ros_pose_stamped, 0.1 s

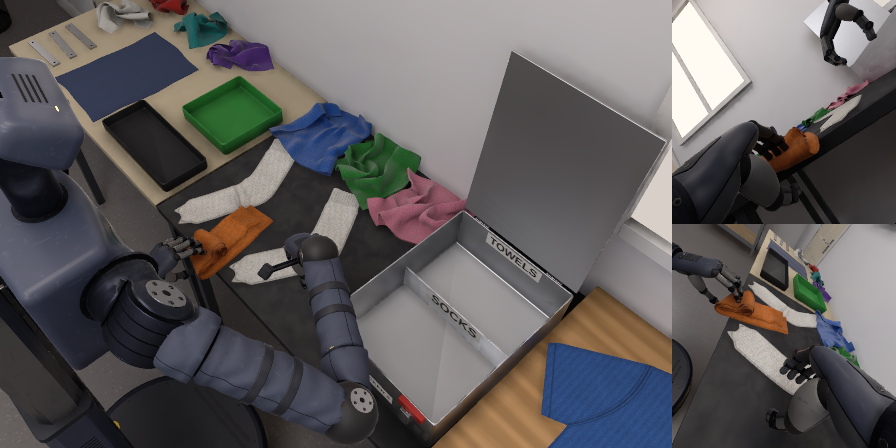R 422 -112 904, 0 0 -100, 36 93 0, 53, tips 15 13 124, 21 81 125, 4 81 125, -12 81 122, -27 82 109. L 298 140 798, 79 -1 -62, -61 2 -79, 49, tips 15 -15 124, 21 -79 125, 4 -79 125, -12 -80 122, -28 -80 109. Base. Camera -26 -738 2062, 41 46 -79, 73 -68 -1
right_pose: {position: {x: 0.4225, y: -0.1118, z: 0.9037}, orientation: {x: 0.184, y: 0.983, z: 0.000, w: 0.002}}
right_gripper: {position: 0.0526}
right_thumb: {thumb_x: 0.0151, thumb_y: 0.0130, thumb_z: 0.1243}
right_index: {index_x: 0.0213, index_y: 0.0806, index_z: 0.1251}
right_middle: {middle_x: 0.0042, middle_y: 0.0806, middle_z: 0.1249}
right_ring: {ring_x: -0.0124, ring_y: 0.0806, ring_z: 0.1218}
right_little: {little_x: -0.0272, little_y: 0.0824, little_z: 0.1087}
left_pose: {position: {x: 0.2982, y: 0.1397, z: 0.7975}, orientation: {x: -0.628, y: 0.643, z: -0.312, w: 0.308}}
left_gripper: {position: 0.0489}
left_thumb: {thumb_x: 0.0150, thumb_y: -0.0150, thumb_z: 0.1242}
left_index: {index_x: 0.0213, index_y: -0.0790, index_z: 0.1252}
left_middle: {middle_x: 0.0044, middle_y: -0.0789, middle_z: 0.1252}
left_ring: {ring_x: -0.0121, ring_y: -0.0797, ring_z: 0.1217}
left_little: {little_x: -0.0278, little_y: -0.0803, little_z: 0.1090}
base: {forward: 0.0000, left: 0.0000, turn_left: 0.000}

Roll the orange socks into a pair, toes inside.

right_pose: {position: {x: 0.4226, y: -0.1117, z: 0.9036}, orientation: {x: 0.184, y: 0.983, z: 0.000, w: 0.002}}
right_gripper: {position: 0.0525}
right_thumb: {thumb_x: 0.0152, thumb_y: 0.0131, thumb_z: 0.1243}
right_index: {index_x: 0.0213, index_y: 0.0807, index_z: 0.1251}
right_middle: {middle_x: 0.0043, middle_y: 0.0799, middle_z: 0.1249}
right_ring: {ring_x: -0.0124, ring_y: 0.0810, ring_z: 0.1211}
right_little: {little_x: -0.0271, little_y: 0.0818, little_z: 0.1092}
left_pose: {position: {x: 0.3026, y: 0.1402, z: 0.7997}, orientation: {x: -0.626, y: 0.640, z: -0.318, w: 0.313}}
left_gripper: {position: 0.0258}
left_thumb: {thumb_x: 0.0150, thumb_y: -0.0263, thumb_z: 0.1242}
left_index: {index_x: 0.0213, index_y: -0.0677, index_z: 0.1253}
left_middle: {middle_x: 0.0044, middle_y: -0.0674, middle_z: 0.1251}
left_ring: {ring_x: -0.0121, ring_y: -0.0684, ring_z: 0.1217}
left_little: {little_x: -0.0277, little_y: -0.0687, little_z: 0.1090}
